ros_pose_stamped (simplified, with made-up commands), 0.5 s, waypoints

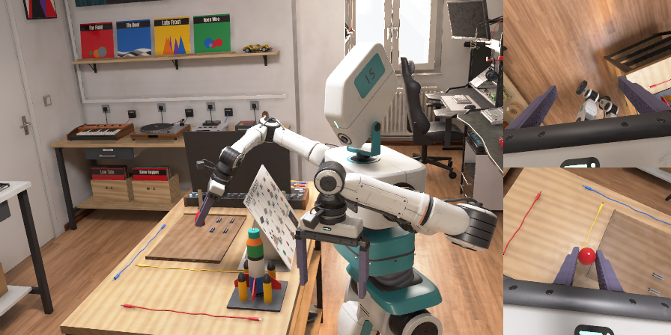R 546 -308 191, 48 -13 -87, -24 -97 1, 35. L 365 393 283, 0 0 -100, 70 -71 0, 128. Base. Camera 780 1282 890, -25 -92 -31, -96 29 -7
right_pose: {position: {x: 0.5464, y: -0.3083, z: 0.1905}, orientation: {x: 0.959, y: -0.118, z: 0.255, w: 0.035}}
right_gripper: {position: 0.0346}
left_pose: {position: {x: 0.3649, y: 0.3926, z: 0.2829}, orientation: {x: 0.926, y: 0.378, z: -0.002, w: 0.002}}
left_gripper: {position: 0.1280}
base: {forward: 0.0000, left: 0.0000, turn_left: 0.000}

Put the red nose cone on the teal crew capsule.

right_pose: {position: {x: 0.4639, y: -0.1398, z: 0.2590}, orientation: {x: 0.966, y: 0.050, z: 0.254, w: -0.013}}
right_gripper: {position: 0.0000}
left_pose: {position: {x: 0.3650, y: 0.3927, z: 0.2826}, orientation: {x: 0.926, y: 0.378, z: -0.002, w: 0.002}}
